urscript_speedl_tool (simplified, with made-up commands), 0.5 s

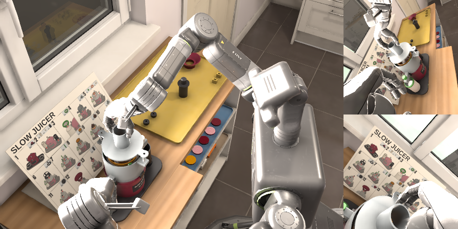R -152 864 722, 0 100 0, -87 0 49, 40, tips 15 19 124, 24 74 125, 6 74 125, -10 42 56, -22 42 51. L -146 805 427, 0 100 1, 7 1 -100, 32, tips 15 -23 124, 24 -70 125, 6 -70 125, -10 -40 66, -22 -39 59. Base. Camera 1957, 0 74 68, 100 0 0

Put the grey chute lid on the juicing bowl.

right: speedl(in_tool([0.007, 0.001, 0.007, 0.00, 0.01, 0.03]), a=5)
right: rq_move(187)
right: set_thumb([0.000, 0.000, 0.000])
right: set_index([0.000, 0.000, 0.000])
right: set_middle([0.000, 0.000, 0.000])
right: set_ring([0.000, 0.000, 0.000])
right: set_little([0.000, 0.000, 0.000])
left: speedl(in_tool([0.001, -0.002, -0.001, 0.00, 0.00, 0.00]), a=5)
left: rq_move(170)
left: set_thumb([0.000, 0.000, 0.000])
left: set_index([0.000, 0.000, 0.000])
left: set_middle([0.000, 0.000, 0.000])
left: set_ring([0.000, 0.000, 0.000])
left: set_little([0.000, 0.000, 0.000])
set_base([0.000, 0.000, 0.000])
